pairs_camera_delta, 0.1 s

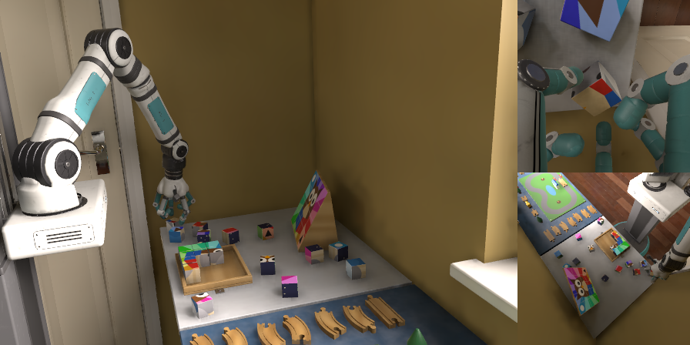R -299 150 1681, -10 92 39, -77 -32 55, 51, tips 0 -47 147, 26 -8 108, 16 21 146, -16 21 147, -25 -8 108. Base. Camera 631, -6 -96 -27

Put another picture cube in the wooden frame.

position x=-1 y=+14 z=+5 rotation rx=+0.1 ry=-0.2 rz=-0.1 grip=-1 thumb thumb_x=+0 thumb_y=+0 thumb_z=+0 index index_x=+0 index_y=+0 index_z=+0 middle middle_x=+0 middle_y=+0 middle_z=+0 ring ring_x=+0 ring_y=+0 ring_z=+0 little little_x=+0 little_y=+0 little_z=+0 | base forward=+0 left=+0 turn_left=+0.0
